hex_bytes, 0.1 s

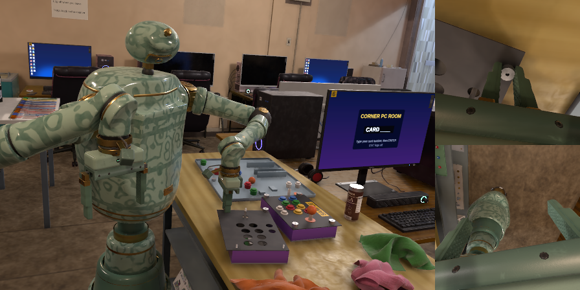R -191 352 731, 1 100 1, -73 1 -68, 110. L 72 557 1194, 0 100 0, -23 0 97, 18. Base. Camera 1463, 2 27 96, 100 -7 0

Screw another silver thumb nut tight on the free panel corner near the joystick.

8008008008008008000008008008008017FE954FFF800800800
